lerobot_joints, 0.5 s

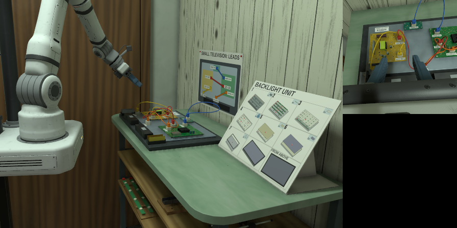R joints -64 15 124 104 -35 115, 398 402 208, 69 14 -71, 21 -98 0, 50. Torso joints 524. Base. Camera 330 -1092 426, 15 96 -24, 99 -15 2
{"j1.pos": -63.5, "j2.pos": 15.4, "j3.pos": 123.5, "j4.pos": 104.0, "j5.pos": -34.7, "j6.pos": 114.8, "grip.pos": 45, "t1.pos": 524.3, "forward.pos": 0.0, "left.pos": 0.0, "turn_left.pos": 0.0}

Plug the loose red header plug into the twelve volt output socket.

{"j1.pos": -65.0, "j2.pos": 13.1, "j3.pos": 124.1, "j4.pos": 107.3, "j5.pos": -36.2, "j6.pos": 112.2, "grip.pos": 45, "t1.pos": 524.3, "forward.pos": -0.1, "left.pos": 0.0, "turn_left.pos": 0.0}
